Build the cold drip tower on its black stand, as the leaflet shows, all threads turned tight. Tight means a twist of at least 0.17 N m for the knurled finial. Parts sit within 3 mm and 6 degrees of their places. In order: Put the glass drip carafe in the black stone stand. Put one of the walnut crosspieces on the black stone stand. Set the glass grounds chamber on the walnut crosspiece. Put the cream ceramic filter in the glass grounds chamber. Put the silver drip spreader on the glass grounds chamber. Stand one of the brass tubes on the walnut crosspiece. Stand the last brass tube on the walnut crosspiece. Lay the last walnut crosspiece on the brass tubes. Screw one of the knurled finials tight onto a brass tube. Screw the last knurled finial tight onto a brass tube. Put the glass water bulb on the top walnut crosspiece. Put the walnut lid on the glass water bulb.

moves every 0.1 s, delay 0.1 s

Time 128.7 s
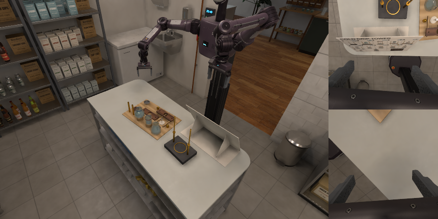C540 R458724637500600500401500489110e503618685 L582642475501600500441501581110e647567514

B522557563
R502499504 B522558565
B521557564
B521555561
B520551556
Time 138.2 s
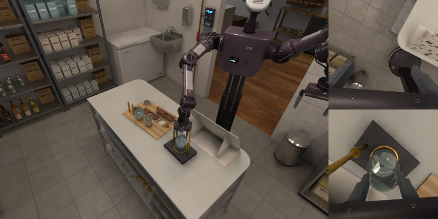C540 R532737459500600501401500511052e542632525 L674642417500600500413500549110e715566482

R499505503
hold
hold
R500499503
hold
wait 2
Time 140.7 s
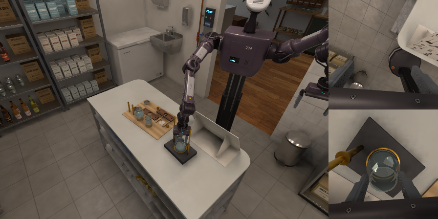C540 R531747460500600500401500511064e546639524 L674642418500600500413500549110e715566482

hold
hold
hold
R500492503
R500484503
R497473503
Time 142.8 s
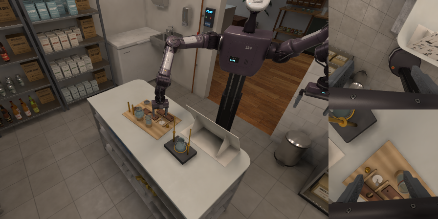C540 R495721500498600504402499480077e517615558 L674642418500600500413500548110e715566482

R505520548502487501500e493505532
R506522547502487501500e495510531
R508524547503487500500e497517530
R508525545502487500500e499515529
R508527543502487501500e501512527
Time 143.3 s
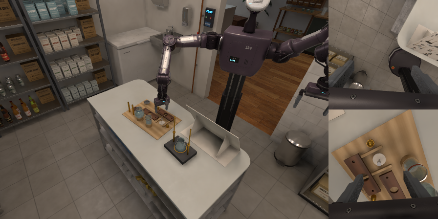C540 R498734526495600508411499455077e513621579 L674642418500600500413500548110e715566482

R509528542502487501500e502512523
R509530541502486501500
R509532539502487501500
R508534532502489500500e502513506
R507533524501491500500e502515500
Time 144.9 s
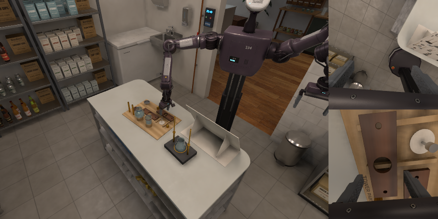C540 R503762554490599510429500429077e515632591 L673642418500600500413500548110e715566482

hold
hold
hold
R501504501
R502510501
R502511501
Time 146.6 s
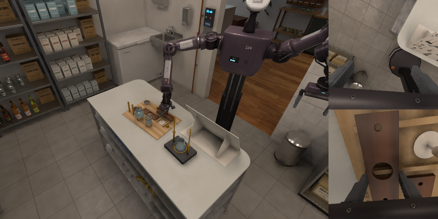C540 R503767553490599510429500429058e515635588 L673642418500600500413500548110e715566482

hold
R501492501
R501484500
R501472497
R502461494500501500500
R504454488500502500500
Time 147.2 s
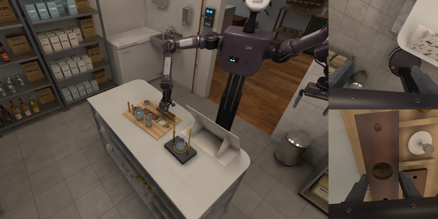C540 R504758552490599510429500429058e515632592 L673642418500600500413500548110e715566482

R506453481
R507454476500501500500
R507455473501502500500e497489491
R508456472501502500500e496488485
R508457471500502500500
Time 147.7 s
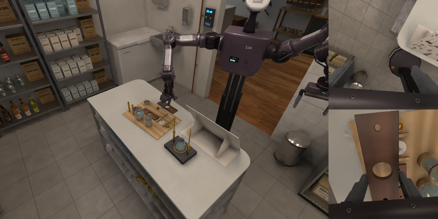C540 R507733540491599510427500432058e514624596 L673642418500600500413500548110e715566481

R509458470
R509459469501502500500
R510460468e498484468 Le497499498
R510461466500501500500e500474465
R510462465500502500500e503468463
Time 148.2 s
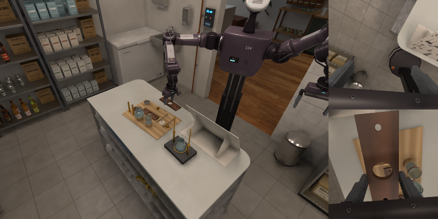C540 R512710522491599511425500434058e513617585 L673642418500600500413500548110e715566482

R511463465e506468463
R511464464500501500500e511465460
R511466463500502500500e515465460
R511469461e519470458
R512472459500501500500e522476457
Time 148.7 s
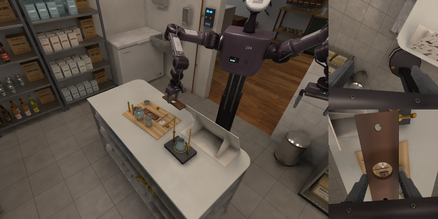C540 R517690501491599511423500437058e518598565 L674642418500600500413500548110e715566482

R513478456e524486455
R514486454e527492454
R515496453e531498451
R514505454e532507452
R512516461e529516458
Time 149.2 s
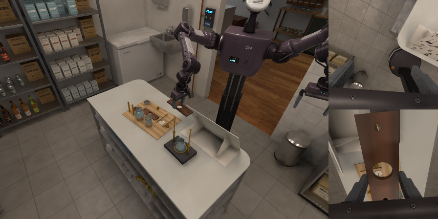C540 R524682478491599512422501437058e532590541 L674642417500600500413500548110e715566482

R509524470
R506528483
R502528494
R499520500
R499511503
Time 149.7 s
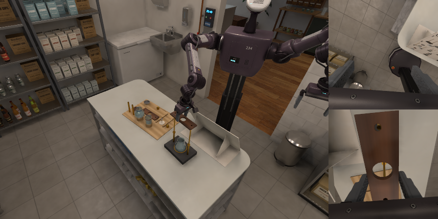C540 R529696463491599512422501437058e542600526 L674642417500600500413500549110e715566482

R500505503
R501502502
hold
R500500502
hold
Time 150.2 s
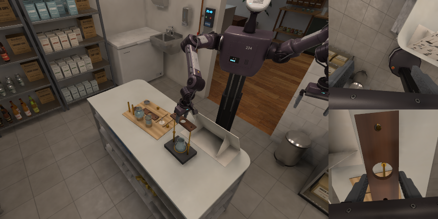C540 R529699463491599511422500437058e542602525 L674642417500600500413500548110e715566482

hold
hold
hold
R500499504
hold
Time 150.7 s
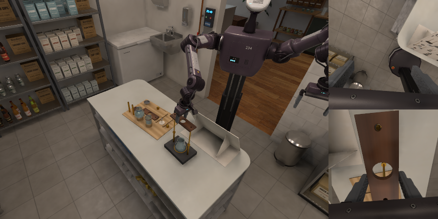C540 R529699463491599511422500437058e542603525 L674642418500600500413500549110e715566482

R499499503
R499499503
hold
hold
R500501502
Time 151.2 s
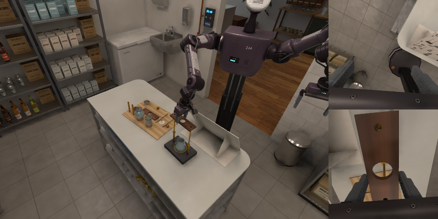C540 R529699463491599511422500437058e542602526 L674642417500600500413500548110e715566482

R500504502
R500507502
R500509502
R500510502
R500510502
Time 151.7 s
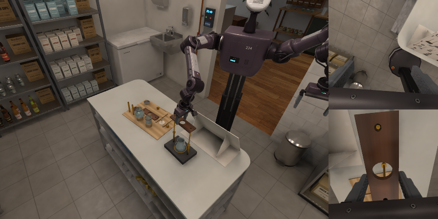C540 R529702463491599511422500437058e542604525 L674642417500600500413500548110e715566482

R501507502
hold
R500499503
hold
R499499503
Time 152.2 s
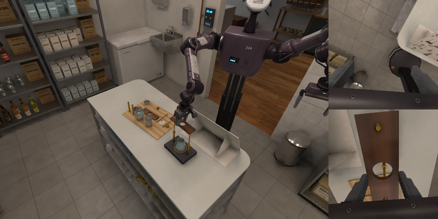C540 R529705463491599511422500437058e542606525 L674642417500600500413500549110e715566482

R498499502
R499501502
R500503503
R501502503
hold
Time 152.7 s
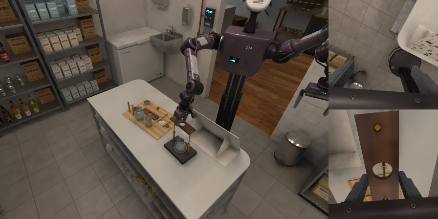C540 R529706463491599511422500437058e542607525 L674642417500600500413500548110e715566482

hold
R500504502
R500511502
R500521502
R500528502
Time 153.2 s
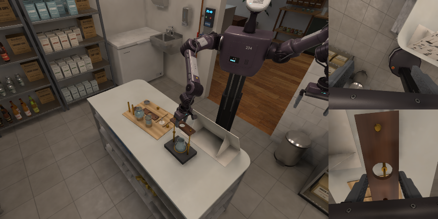C540 R529710463491599511422500437058e542609524 L674642418500600500413500549110e715566482

R500532502e506532494
R500534502
R500534503
R500532502499500500500
R500526502e512530495
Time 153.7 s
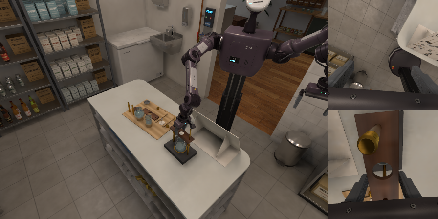C540 R529729463491599512422501437058e545623522 L674642417500600500413500549110e715566482

R500519502e513527496
R500513503
R500508503500500500514
R500503503
hold
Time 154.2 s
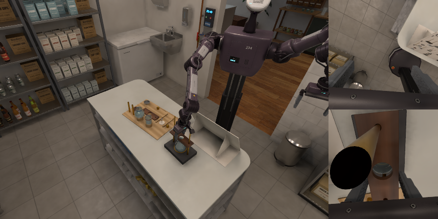C540 R529737463491599511422500437058e549633520 L674642418500600500413500548110e715566482

hold
hold
R500500503
hold
hold
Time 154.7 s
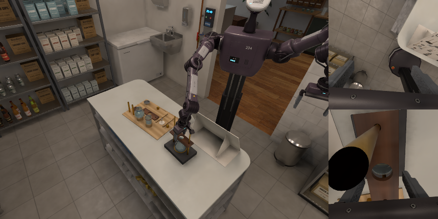C540 R528738463491599511422501437072e550634520 L674642417500600500413500549110e715566482

hold
hold
hold
R500499504
hold
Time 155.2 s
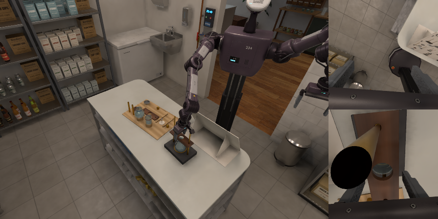C540 R529738463491599511422500437072e549633520 L674642418500600500413500548110e715566482

hold
hold
R501492503
R501485504
R503478507
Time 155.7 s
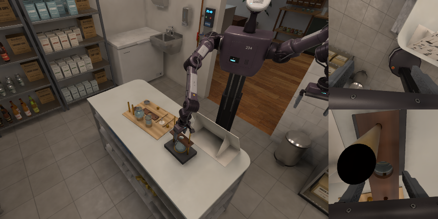C540 R529735463491599511422500437072e548632521 L674642417500600500413500549110e715566482

R507473512500500499503
R513469521499500499500
R517467530498500499500
R515467536497500498500
R510471540498500497500
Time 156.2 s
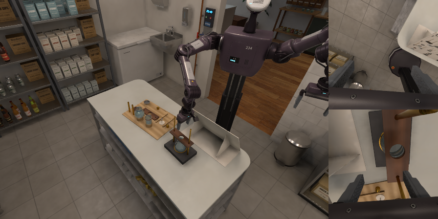C540 R535720473492599509422499437075e533619532 L674642417500600500413500549110e715566482

R500477540498500497500e475485539
R489483538498500497500e479488539
R477490536498501497500e482494540
R467496535498501497500e484497543
R461502533497500497500
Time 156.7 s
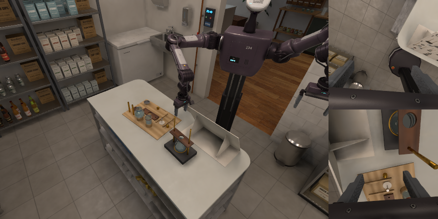C540 R531710492496600504422500438075e518612556 L674642418500600500413500548110e715566482

R458506530497500498500
R457512528498500499500
R457516526499500499500
R458519524
R458522522e499507504
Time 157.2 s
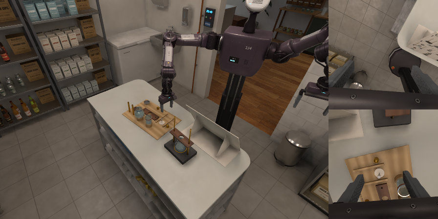C540 R505716509501600500422500438075e513614575 L674642418500600500413500549110e715566482

R459525520e499506497
R460527519
R462529519
R463530518
R466530516e504525484
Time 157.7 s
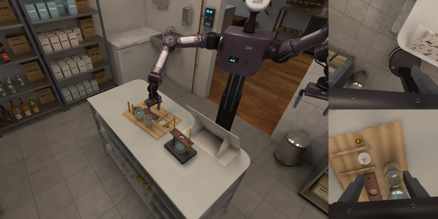C540 R482732519501600500422501438075e513620575 L673642418500600500413500548110e715566482

R472529513e505526481
R484523509
R494514503
R499506501
R502501501
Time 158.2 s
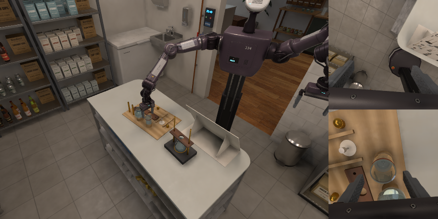C540 R471744524501600500422500438075e515630568 L673642418500600500413500549110e715566482

hold
hold
hold
hold
R501499499
R502499498
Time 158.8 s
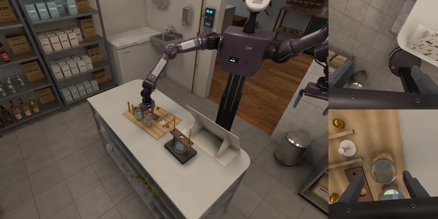C540 R471744524500600500422500438075e516631568 L673642418500600500413500548110e715566482

R503499499
hold
hold
R501503501
R501508501
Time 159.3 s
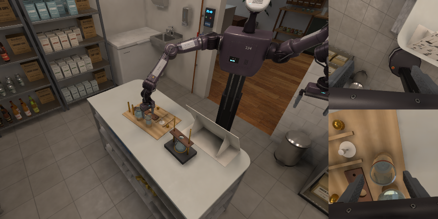C540 R471745523500600500422500438075e516631567 L673642418500600500413500548110e715566482

R501512501
R502514501
R502513501
R502509501
R501504502
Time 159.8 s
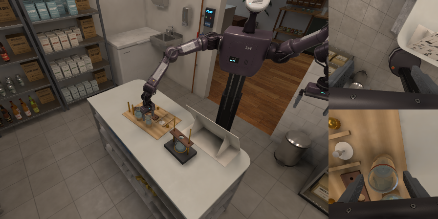C540 R471751523501600500422500438075e518636564 L673642418500600500413500548110e715566482

hold
hold
R502499501500500500470
hold
hold
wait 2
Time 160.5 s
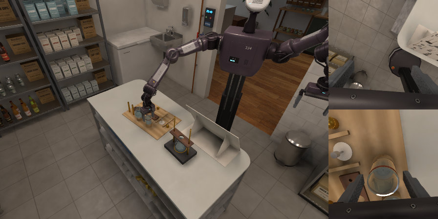C540 R471753523501600500422500438075e518637563 L673642418500600500413500548110e715566482

hold
hold
hold
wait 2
R501492501
R501485501
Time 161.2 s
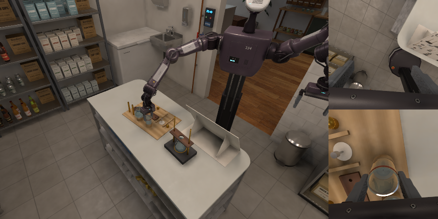C540 R472753523501600500422500438055e518637563 L673642418500600500413500548110e715566482

R501474500
R503464499
R506459492
R508459484
R511460477
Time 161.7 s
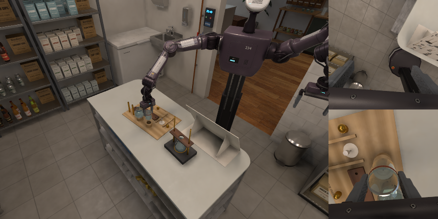C540 R473736520500600499422500438055e515627570 L673642418500600500413500549110e715566482

R515462471e501483485
R517464466e503483478
R517466465
R518468464
R519471463
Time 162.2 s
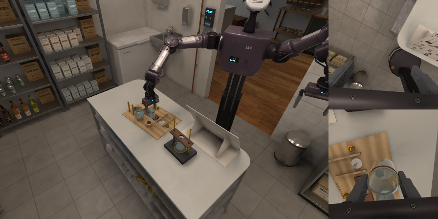C540 R480716503501600500422500438055e516618563 L673642418500600500413500548110e715566482

R520473462
R522475461
R523478461
R525481461
R528484462
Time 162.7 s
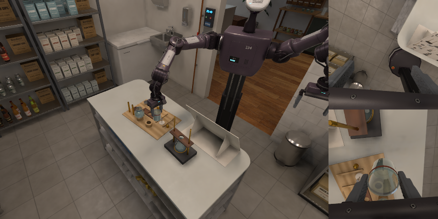C540 R492703480501600500422500438055e522613548 L673642418500600500413500548110e715566482

R531487463
R536492467
R540498473
R542506481
R544513489e510503490
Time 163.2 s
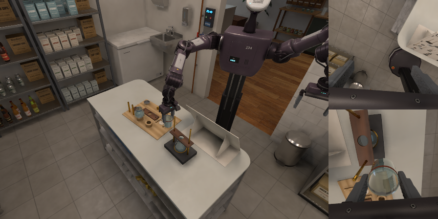C540 R509699462500600500422500438055e533613532 L674642417500600500413500549110e715566482

R542521497e503507496
R537526502
R527529504
R516526503
R507519503
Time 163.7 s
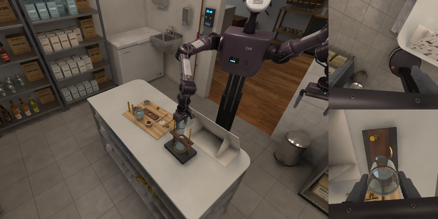C540 R530713459500600500422500438055e534618530 L674642418500600500413500549110e715567482

R502511502
R500504502
R500501502
hold
hold
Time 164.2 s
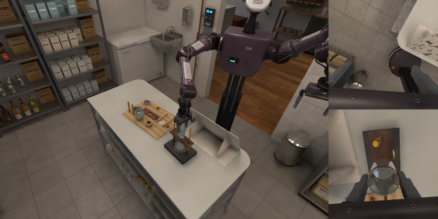C540 R532717459500600500422500438055e535621530 L674642417500600500413500549110e715567482

hold
R500499502
R500499503
R499499504
R499499504
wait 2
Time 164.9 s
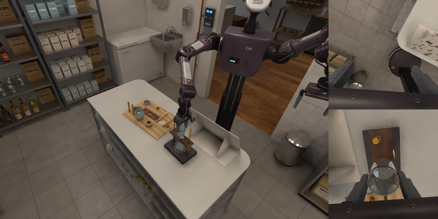C540 R531718460500600500422500438055e535621530 L674642417500600500413500549110e715567482

hold
R501504502
R500509502
R500513502
R500514502
R500512503
